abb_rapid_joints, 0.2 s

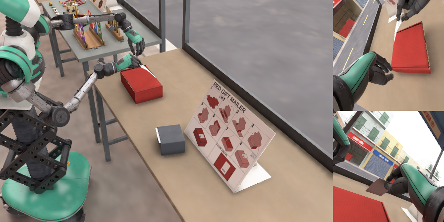R joints 35 1 -53 92 -54 -43 74, 593 132 188, 80 26 -53, 53 8 84, 0, tips 15 41 123, 17 52 125, 6 45 63, -10 42 56, -22 41 51. L joints 58 63 -44 88 87 -64 -27, 572 332 151, 2 1 -100, -77 64 -1, 8, tips 15 -35 124, 21 -59 126, 4 -58 125, -12 -59 122, -28 -61 109. Torso joints 242. Base. Camera 598 -1480 1111, 7 79 -61, 100 -9 0
T_ROB_R: MoveAbsJ [35.2,1.3,-53.0,92.1,-53.8,-42.7,73.6], vmax, fine, tool0;
T_ROB_R: g_MoveTo 0.0;
T_ROB_R: Set_thumb [15.2,41.2,123.1];
T_ROB_R: Set_index [17.1,51.9,124.7];
T_ROB_R: Set_middle [6.3,44.7,62.5];
T_ROB_R: Set_ring [-10.1,41.9,56.2];
T_ROB_R: Set_little [-21.6,41.1,50.9];
T_ROB_L: MoveAbsJ [58.0,63.0,-43.6,87.5,87.5,-64.4,-26.5], vmax, fine, tool0;
T_ROB_L: g_MoveTo 8.0;
T_ROB_L: Set_thumb [14.9,-35.4,124.3];
T_ROB_L: Set_index [20.8,-58.6,125.8];
T_ROB_L: Set_middle [3.9,-58.3,124.9];
T_ROB_L: Set_ring [-12.3,-59.2,121.9];
T_ROB_L: Set_little [-27.9,-60.6,109.2];
Set_torso [242.4];
Set_base [0.0,0.0,0.0];

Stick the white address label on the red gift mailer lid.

T_ROB_R: MoveAbsJ [37.0,-1.0,-55.1,89.3,-54.9,-43.9,75.5], vmax, fine, tool0;
T_ROB_R: Set_thumb [16.2,48.0,120.9];
T_ROB_R: Set_index [18.5,43.0,121.7];
T_ROB_R: Set_middle [6.3,44.7,62.4];
T_ROB_R: Set_ring [-10.5,41.4,56.7];
T_ROB_R: Set_little [-21.0,40.8,51.6];
T_ROB_L: MoveAbsJ [58.1,63.0,-43.6,87.7,87.4,-64.4,-26.4], vmax, fine, tool0;
T_ROB_L: g_MoveTo 7.6;
T_ROB_L: Set_thumb [15.5,-34.9,124.9];
T_ROB_L: Set_middle [3.9,-57.9,125.8];
T_ROB_L: Set_ring [-12.3,-59.1,121.9];
Set_base [-0.1,-0.2,0.0];
